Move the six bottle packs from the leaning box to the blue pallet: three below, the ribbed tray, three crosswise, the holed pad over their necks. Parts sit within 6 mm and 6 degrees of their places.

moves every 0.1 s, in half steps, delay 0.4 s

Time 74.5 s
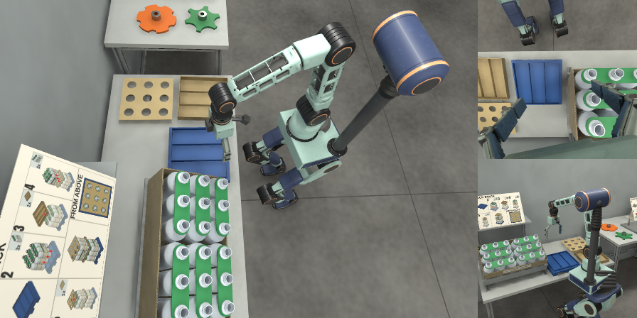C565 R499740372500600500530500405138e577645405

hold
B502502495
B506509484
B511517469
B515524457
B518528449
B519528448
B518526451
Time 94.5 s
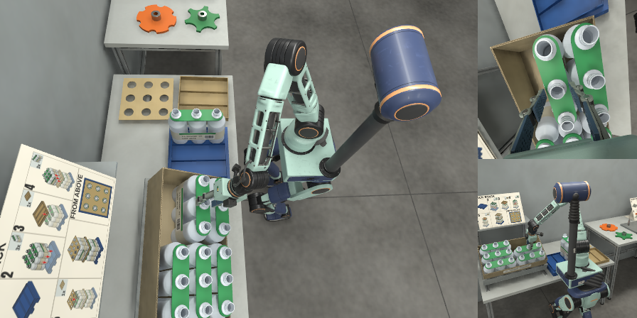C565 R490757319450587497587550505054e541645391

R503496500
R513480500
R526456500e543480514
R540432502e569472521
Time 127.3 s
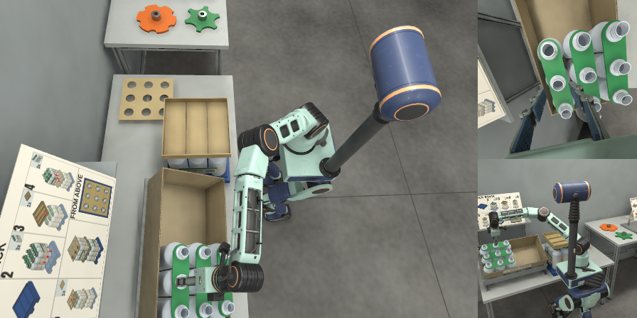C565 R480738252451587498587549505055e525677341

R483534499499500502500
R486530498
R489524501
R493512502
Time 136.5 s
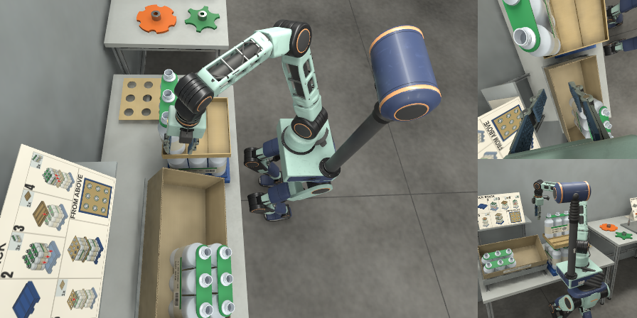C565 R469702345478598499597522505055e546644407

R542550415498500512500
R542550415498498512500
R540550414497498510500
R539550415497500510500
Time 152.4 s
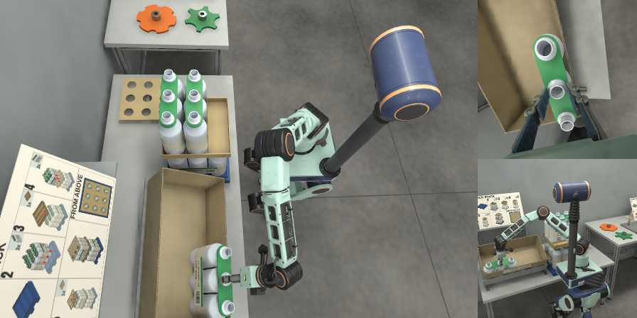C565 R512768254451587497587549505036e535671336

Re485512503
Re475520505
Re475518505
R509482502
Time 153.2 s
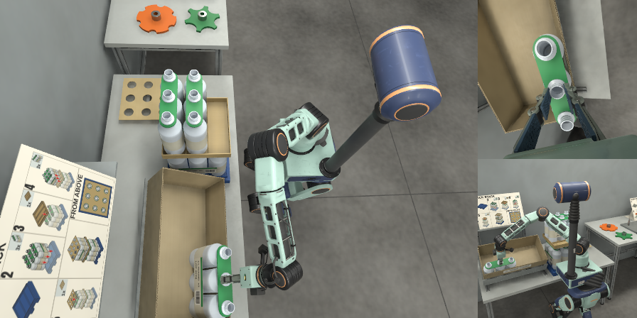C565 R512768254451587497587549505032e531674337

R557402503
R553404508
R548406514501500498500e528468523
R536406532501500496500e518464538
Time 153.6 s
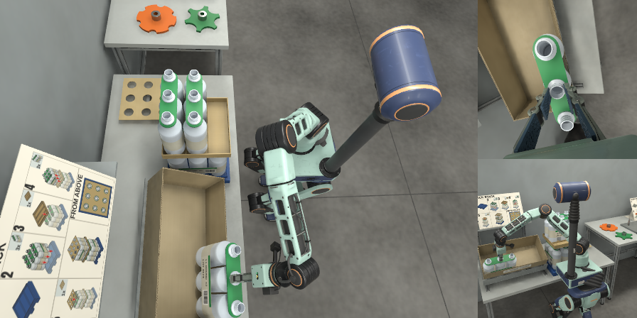C565 R521752255451587497587549505032e536668339

R521410553501500493500e513454560
R498422571500502490500e507450579
R482434584502502488500e507454592
R473442592503500487500e512458598
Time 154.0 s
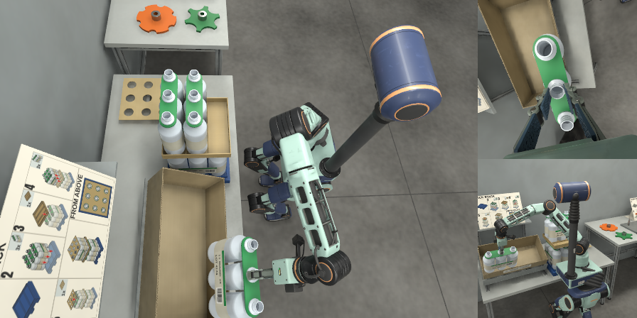C565 R532731257452588497588548505032e544659343

R469448594503500487500e518462598
R466452594503502487500e524466593
R466454594503502487500e528474585
R467454593503502487500e523482579
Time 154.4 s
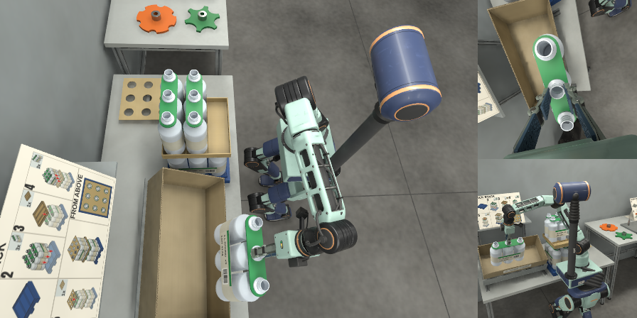C565 R531715274460592497591540505032e546648360

R466456594503502487500e514490574
R465458596503502487500e497500573
R464458597504500485500
R465462601504500485500
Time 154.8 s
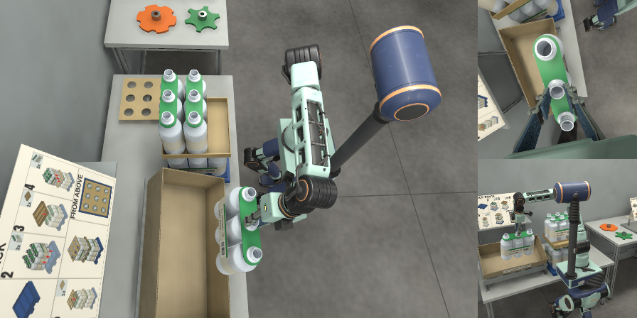C565 R525704294471596497595530506032e551641381

R467470603503502487500
R469476607502502488500
R470484608502502488500
R473492610502502491500
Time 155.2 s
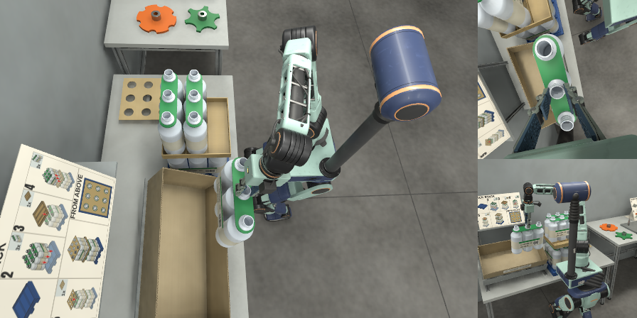C565 R517694314481598498598519506032e550641398

R476498610502500491500e516520575
R476502613502500491500e542510569
R479502610502502494500e558502556
R478502611502502494500e557504550
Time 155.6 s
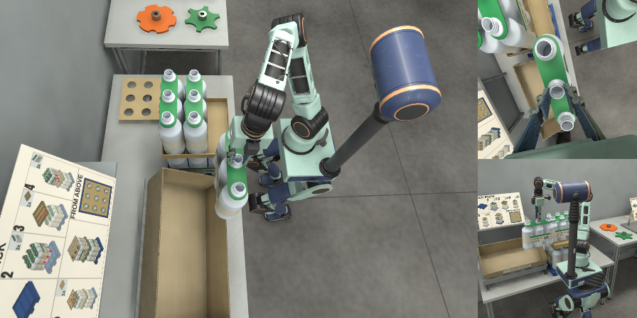C565 R511689337490599499599510505032e546646415

R480504608502500494500e557502537
R479506610502500494500e566496526
R483504611502500494500e562494520
R487504606501500496500e555496515
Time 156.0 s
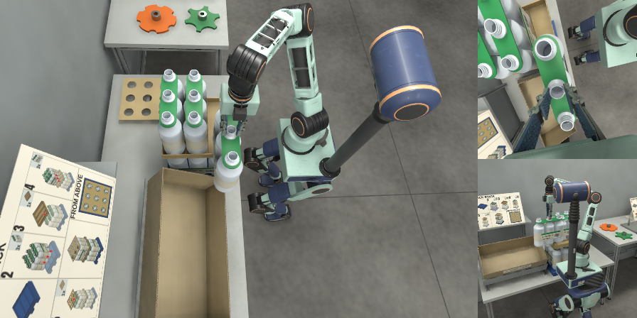C565 R507689362495600499600505505032e553649431

R488508602e549500512
R492508585503502500500e542496506
R497506560e526498503
R499504533e512500502
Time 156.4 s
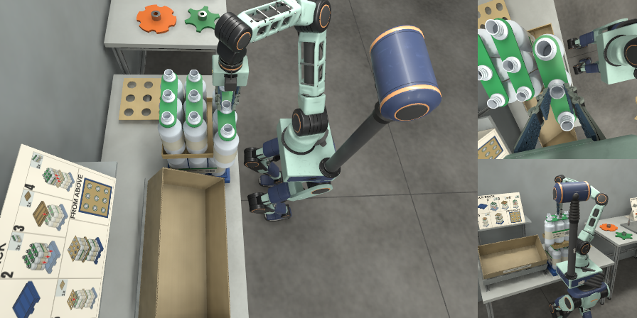C565 R503690386500600499600500506032e566649438

hold
hold
hold
R487506500
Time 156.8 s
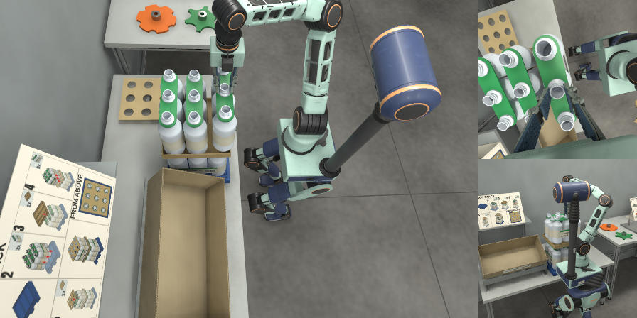C565 R501692402500600500600500505032e575649440

R477512499497500500500
R480520499
R492524501
R497526500
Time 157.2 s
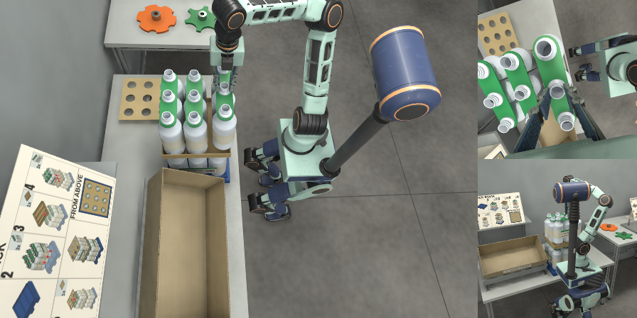C565 R501692403500600500600500505032e576649440

R500526500
R500526500
R500522500
R500512500
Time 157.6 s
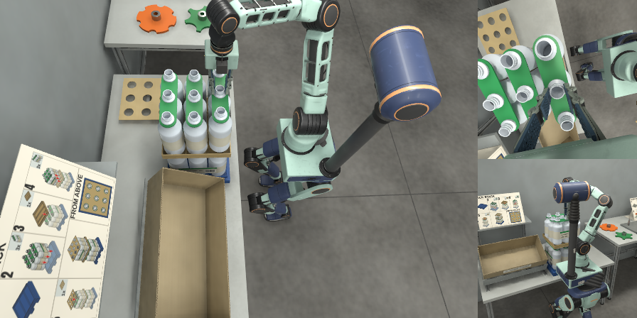C565 R498697402500600499600500505032e573650441

R500502500
hold
hold
R501500498500498500523
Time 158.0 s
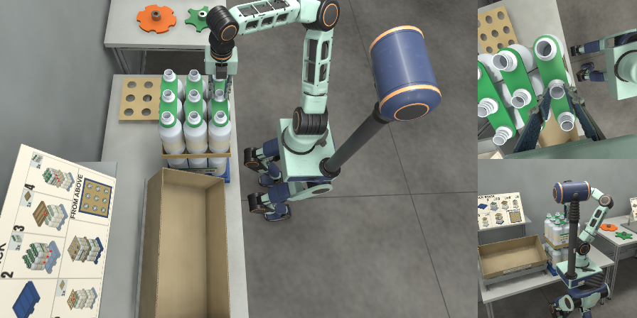C565 R497703402500600499600500505032e574651443

hold
R500498500500500500500
hold
hold
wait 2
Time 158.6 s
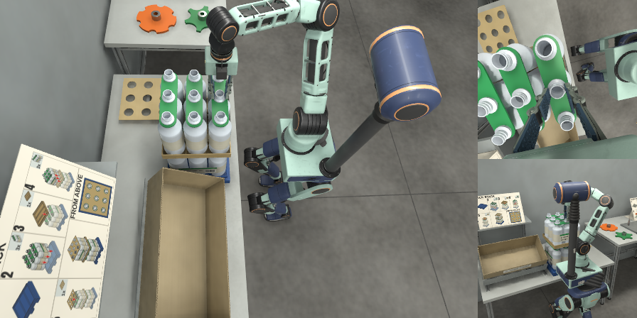C565 R498703402500600499600500506035e574651443

hold
R500476500
R500452500
R501448498
R500458500
R500476500
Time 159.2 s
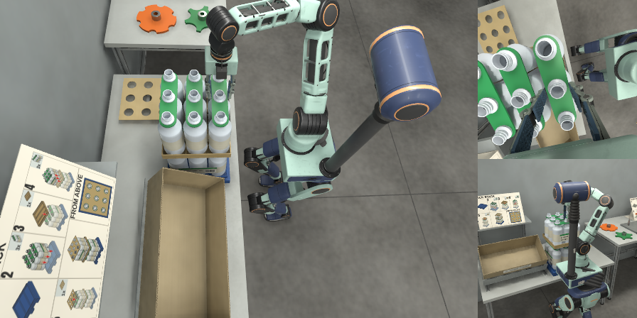C565 R498703402500600499600500506055e574651443

R500492500
hold
hold
B499499500
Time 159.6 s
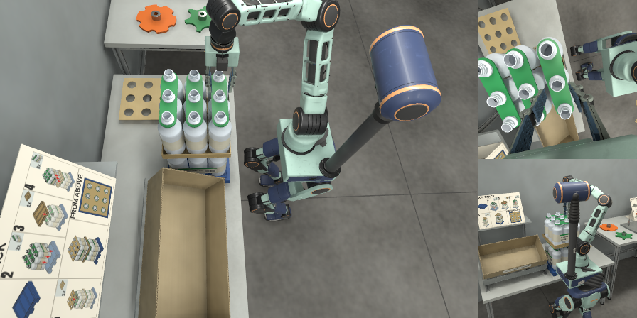C565 R498693402500600499600500506055e573650440

B497496500
B493492500
B489487500
B486483500
B483479500
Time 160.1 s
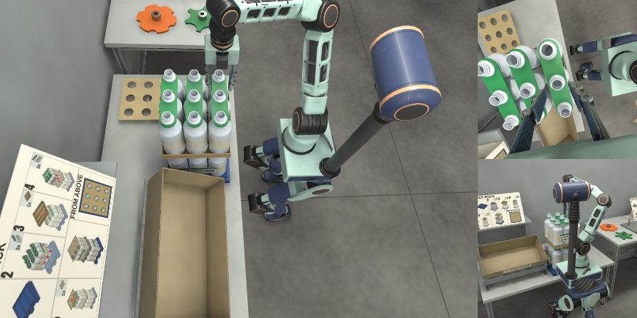C565 R498692402500600499600500506055e573649440

B480476501
B477473501
B474470500
B472468500
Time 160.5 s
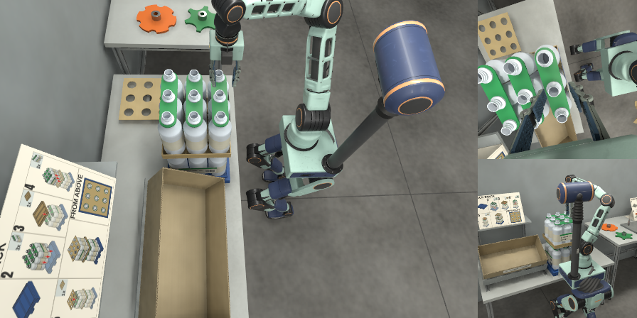C565 R502692408500600499600500506055e577649445

B471466500
B470465500
B469464500
B468463500
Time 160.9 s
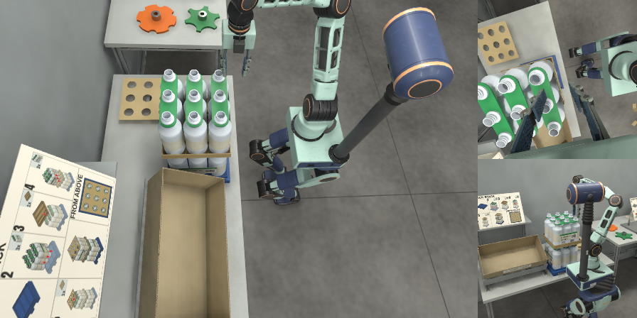C565 R511692420500600499600500506055e586649457

B469463500
B469463501
B469464501
B470465500
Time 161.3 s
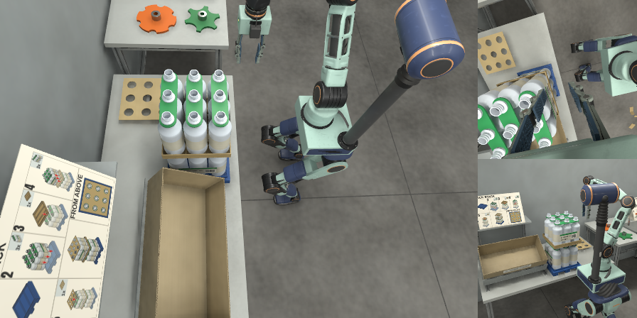C565 R524692436500600499600500506055e599649473

B472467500
B474469500
B476472500
B479475500
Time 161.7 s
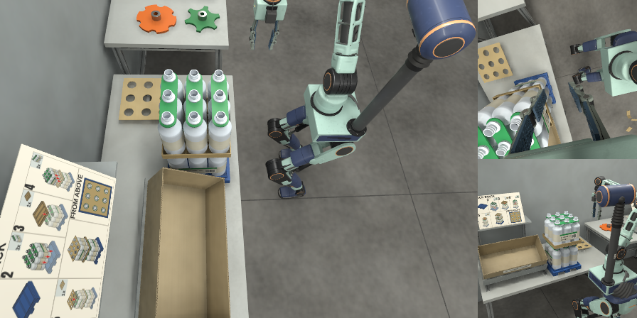C565 R537692453500600499600500506055e612649490

B482478500
B485482500
B489487500
B492491500
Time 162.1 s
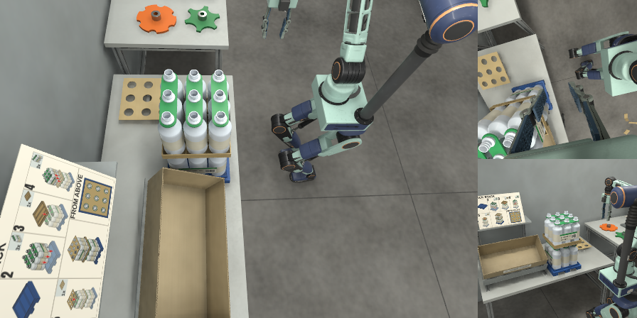C565 R548692467500600499600500506055e623649505

B495494500
hold
hold
hold
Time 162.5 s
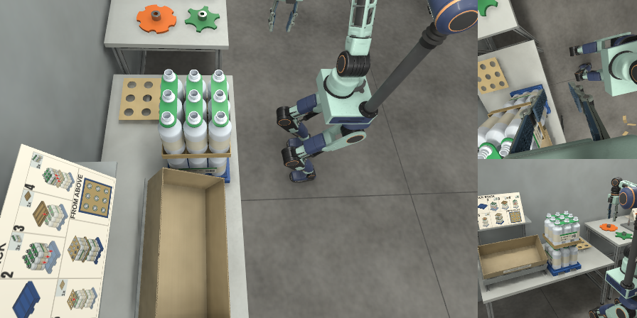C565 R554692476500600499600500506055e629649513

hold
hold
hold
R496504499499500502500
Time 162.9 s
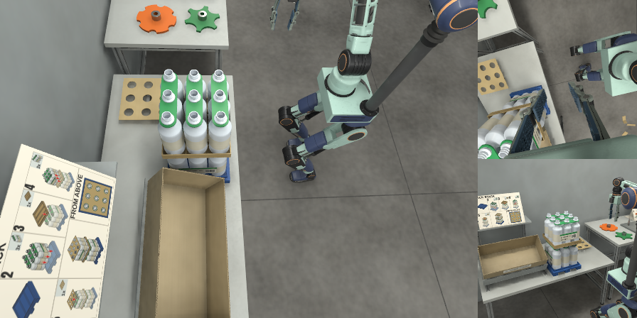C565 R555692477500600499600500506055e630649515

R484508497496500502500
R471516494492502504500
R459522490489502504500
R449530489486502507500e480510509
R436538486482502509500e477512509
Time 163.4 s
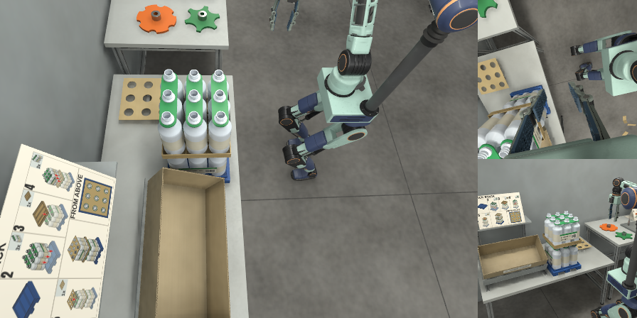C565 R555692477499600498600501506055e630649515

R425546484481504510500e469516513
R414552481480506512500e462520515
R406560479479508513500e459522515
R399568481477508515500e456526513
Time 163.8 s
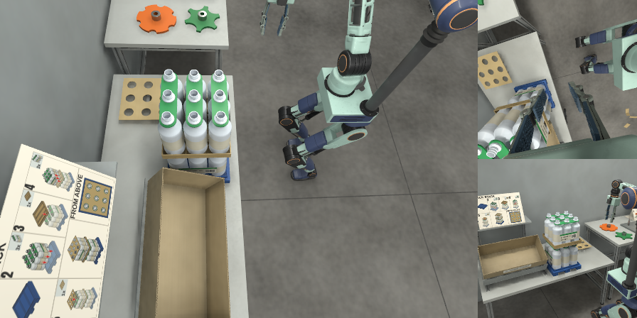C565 R545698475496599489600505504055e626651516

R392578480477510515500e451528509
R386590481479514516500e445530507
R386598484483514517500e443532502
R385608488486516517500e440534497
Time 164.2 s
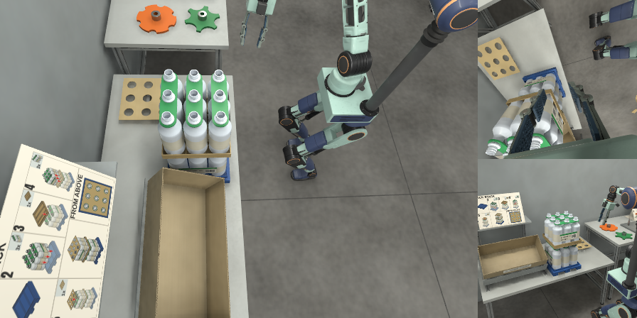C565 R525710471488596474599512498055e617655519

R390616492489516519500e440534491
R399624497493516521500e440534484
R405632502497518519500e438536477
R413634508502518520500e438536472
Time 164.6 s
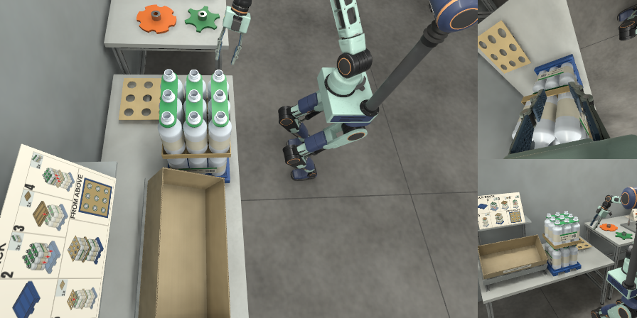C565 R504728467478590463597519488055e603663520

R423634517506516521500e439536467
R434630523512514520500e441536461
R443624528516510521500e443534453
R452612533519508524500e447532448
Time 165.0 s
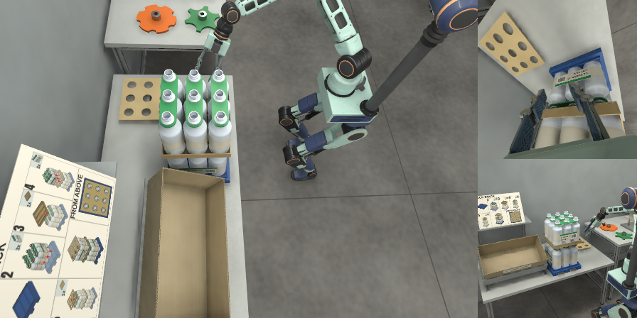C565 R478759466461584462592530474055e588672517

R458600538521506525500e451532446
R465584536522502524500
R469570537525500523500
R475554534525498523500
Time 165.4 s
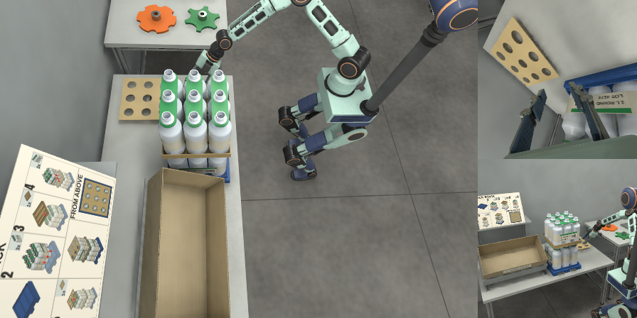C565 R464788471447580473584545471055e574681509

R477538531523496522500
R478528526522496521500e472522443
R481518520520494519500e476520444
R486510514517492517500e481516451
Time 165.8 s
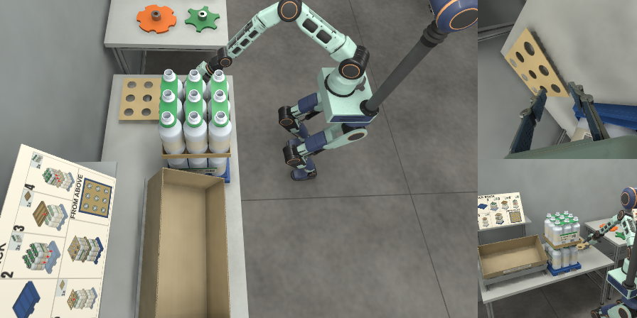C565 R457806479434573486574564479055e564689499

R487502513514494514500
R489500507513494513500
R492502504511496509500
R495500503506498505500e494506479
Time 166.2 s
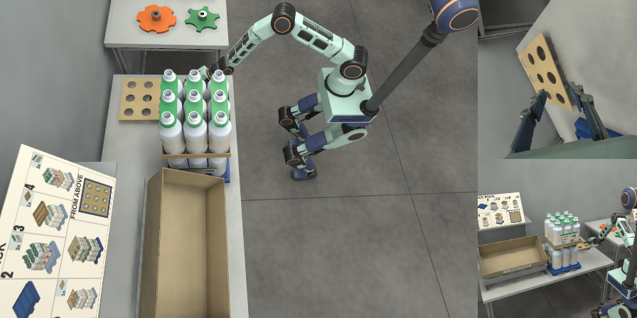C565 R453812484424564493565576494055e559695489

R497498500
R499500502502500501500
hold
hold
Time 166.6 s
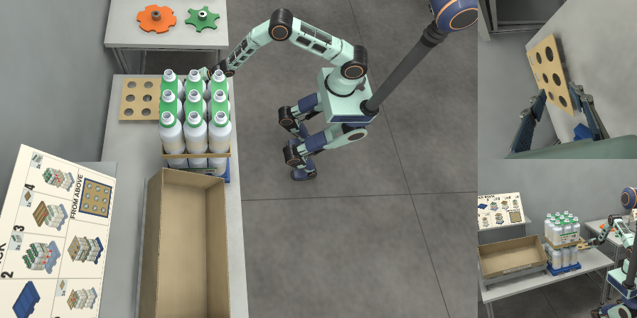C565 R450812485419558495558581503055e556697483

hold
R494514498499500507481
R488530495499502517500
R481550492498502524500
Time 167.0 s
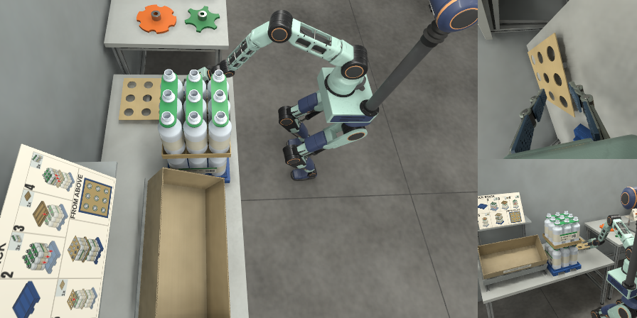C565 R450811486418557495557582504055e556698481

R474554491497502529500
R467550493497502526500
R461538494499502520500
R461520497500500513500
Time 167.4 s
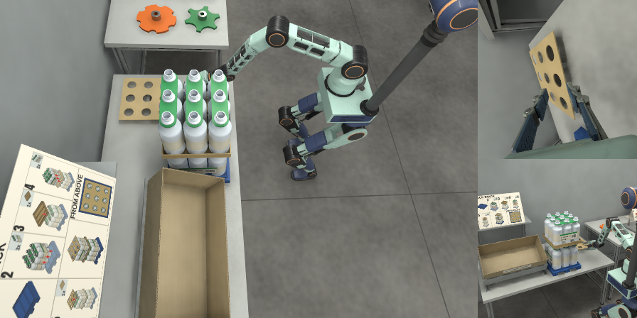C565 R449815485415552495552585503045e554703480

R467508499
R479502501
hold
hold
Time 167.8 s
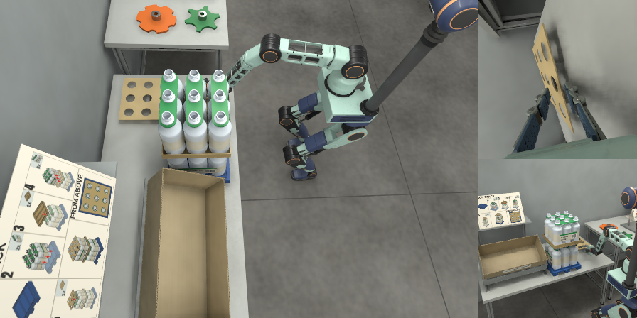C565 R441826483407535495535594501036e551724479

hold
R500500500500500500464
hold
hold
hold
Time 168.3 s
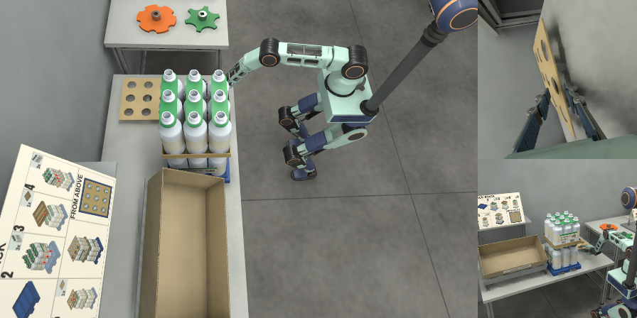C565 R437826483406534495534594501036e551729478

hold
hold
hold
hold
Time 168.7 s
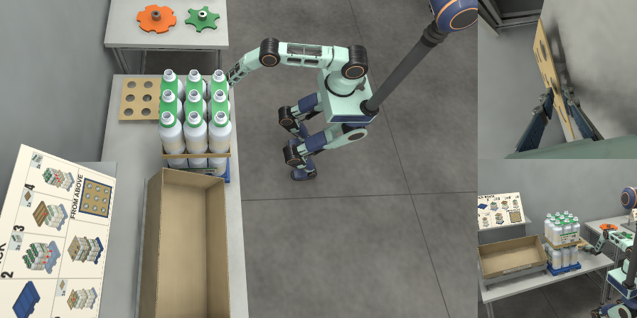C565 R437826483406534495534594501013e551729478

R502490501500500500500
R502466501499502507500
R504436501499502517500
R513414500498502524500
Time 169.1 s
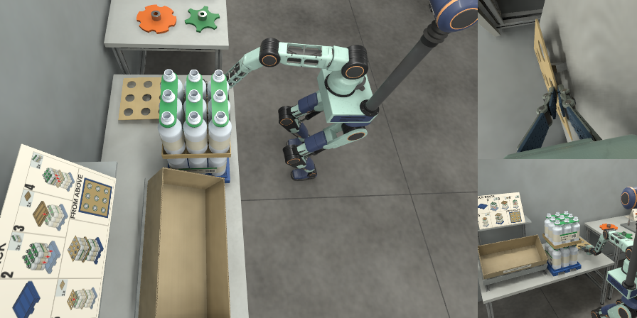C565 R437826483406533495533594501006e551730478

R518400500497500529500e504448511
R520386501499500533500e504452517
R524388502500500528500
R527390499499498520500
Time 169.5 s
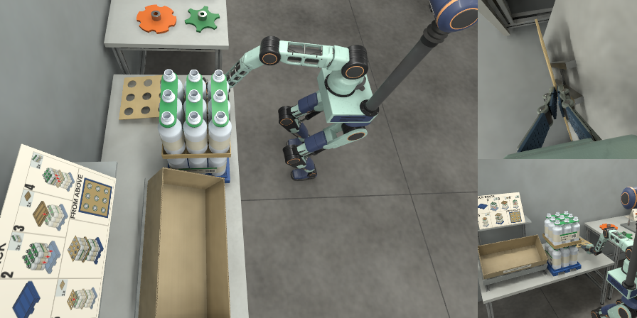C565 R437818483403525495525597500004e551726478

R528392500498498512500
R530392501
R530392501500500503500
R531390500
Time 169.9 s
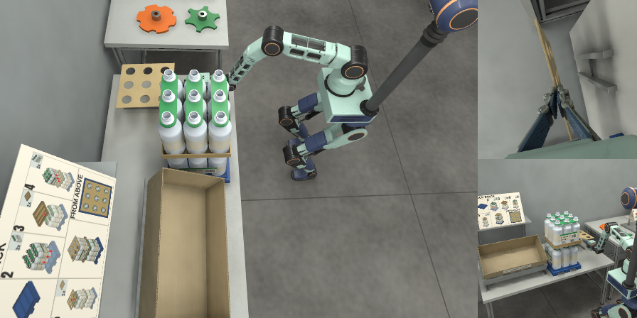C565 R443796484400506496506600499003e552713480

R530392499500500503500e544406500
R528394500
R530394501
R531394500
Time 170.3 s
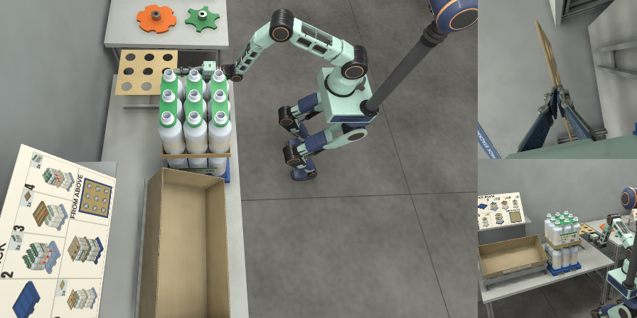C565 R449773484400501495502600499003e557693480

R531392500
R531392500
R531396500500500503500
R531396500
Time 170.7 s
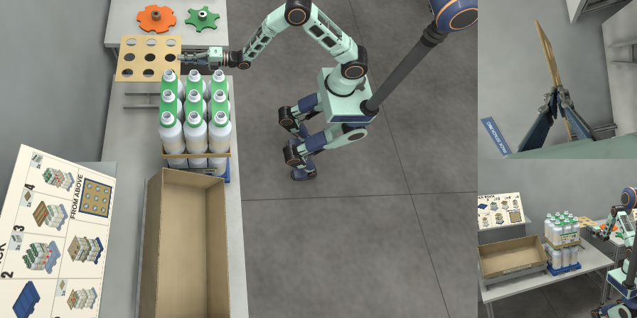C565 R456750484400501495501600499003e568672479

R531396500
R533396501
R535398495500498503500
R538404482
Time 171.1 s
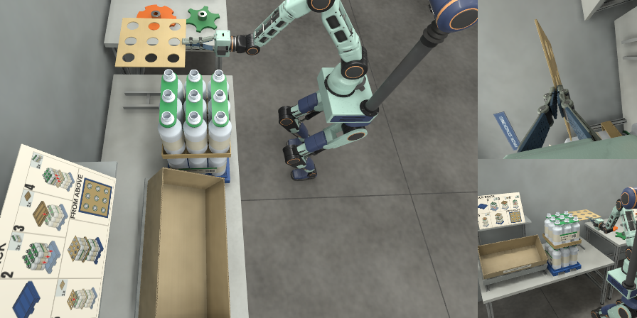C565 R463727484400501495501600499003e584655476

R543418460
R548444433
R549472416
R547494406
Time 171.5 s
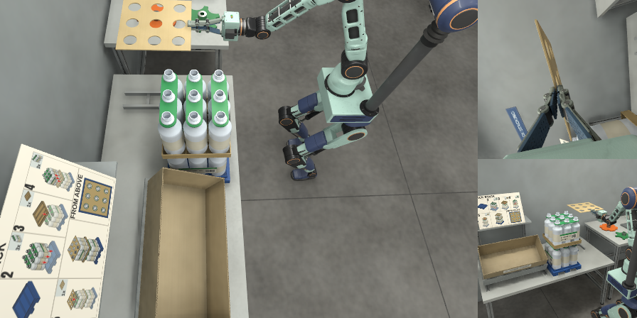C565 R471704484400500495500600499003e602643473

R544506404
R543510401
R542510402
R542510402
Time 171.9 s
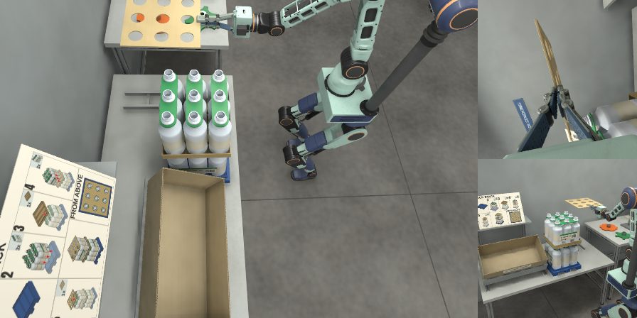C565 R481691471400499495499600499003e620637468

R543510401
R545510399
R543510401
R543512401
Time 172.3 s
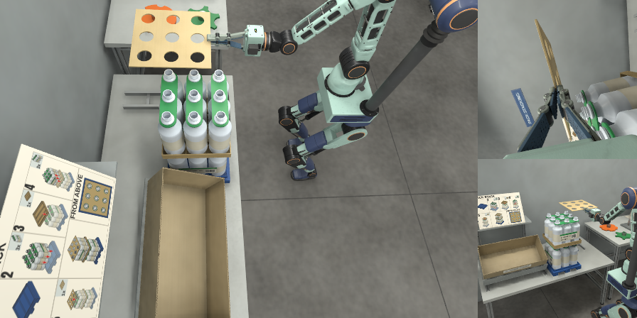C565 R491693449400499495499600499003e626636464

R542510405
R541510407
R533508423
R524506442
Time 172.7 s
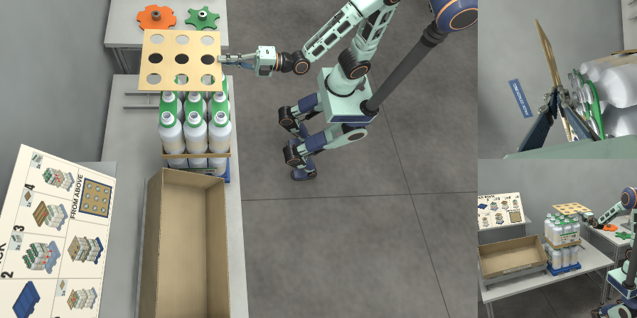C565 R501696427400499495499600499003e628636461

R514504467
R504500485
R500500497
hold
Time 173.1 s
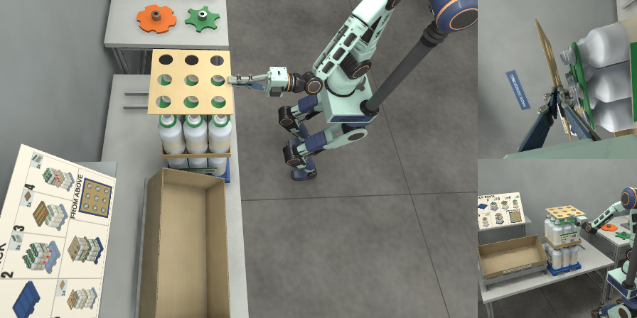C565 R510698408400499495499600500003e624637456

hold
R500516500
R500532497498498499500
R501536496
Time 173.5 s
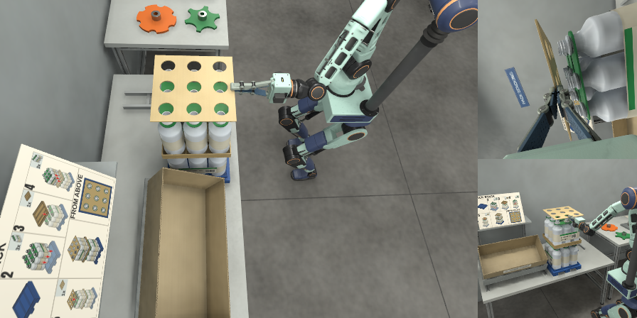C565 R511698403400499495499600500003e623637455

R501534498
R500530500
R500528500
R500526500
